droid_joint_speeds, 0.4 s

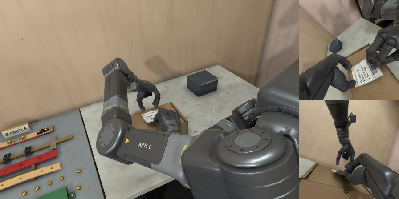R joints 39 -4 -85 86 -56 -111 97, 457 47 108, 79 -25 -57, 46 -38 80, 0, tips 15 40 124, 24 49 125, 6 53 124, -10 43 56, -22 42 51. L joints 67 12 -53 58 85 -85 -64, 541 20 116, 0 0 -100, 17 99 0, 39, tips 15 -20 124, 24 -74 126, 6 -74 125, -10 -40 66, -21 -39 60. Torso joints 312. Base. Camera -44 433 658, 66 -48 -58, -63 -77 -10

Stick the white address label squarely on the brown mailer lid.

[0.00, 0.00, 0.00, 0.01, 0.00, 0.00, 0.00, 1.00, 0.000, 0.000, 0.000, 0.000, 0.000, 0.000, 0.000, 0.000, 0.000, 0.000, 0.000, 0.000, 0.000, 0.000, 0.000, 0.00, 0.00, 0.00, -0.01, 0.00, 0.00, 0.00, 0.59, 0.000, 0.000, 0.000, 0.000, 0.000, 0.000, 0.000, 0.000, 0.000, 0.000, 0.000, 0.000, 0.000, 0.000, 0.000, 0.000, 0.000, 0.000, 0.000]
